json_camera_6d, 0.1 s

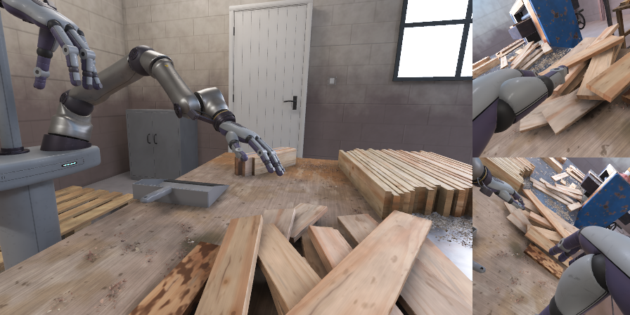R -322 -142 482, -1 98 20, 96 7 -28, 106, tips 16 -12 136, 28 115 137, 5 116 138, -18 116 134. L 18 43 642, 5 99 -10, -81 9 58, 29, tips 75 -97 95, 31 -138 124, 5 -147 131, -20 -139 125. Camera 288, 1 -98 -21
{"right": {"position": [-0.322, -0.142, 0.482], "rotation": [0.285, -0.192, 0.939, 0.958, 0.070, -0.277], "gripper": 0.106, "thumb": [0.016, -0.012, 0.136], "index": [0.028, 0.115, 0.137], "middle": [0.005, 0.116, 0.138], "ring": [-0.018, 0.116, 0.134]}, "left": {"position": [0.018, 0.043, 0.642], "rotation": [-0.585, -0.051, -0.809, -0.810, 0.093, 0.579], "gripper": 0.029, "thumb": [0.075, -0.097, 0.095], "index": [0.031, -0.138, 0.124], "middle": [0.005, -0.147, 0.131], "ring": [-0.020, -0.139, 0.125]}}

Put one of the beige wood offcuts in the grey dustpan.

{"right": {"position": [-0.322, -0.142, 0.482], "rotation": [0.285, -0.193, 0.939, 0.958, 0.071, -0.276], "gripper": 0.106, "thumb": [0.016, -0.012, 0.136], "index": [0.028, 0.115, 0.137], "middle": [0.005, 0.116, 0.138], "ring": [-0.018, 0.116, 0.134]}, "left": {"position": [0.041, 0.081, 0.613], "rotation": [-0.604, -0.049, -0.795, -0.788, 0.184, 0.587], "gripper": 0.030, "thumb": [0.076, -0.097, 0.095], "index": [0.031, -0.138, 0.124], "middle": [0.005, -0.147, 0.131], "ring": [-0.020, -0.139, 0.126]}}
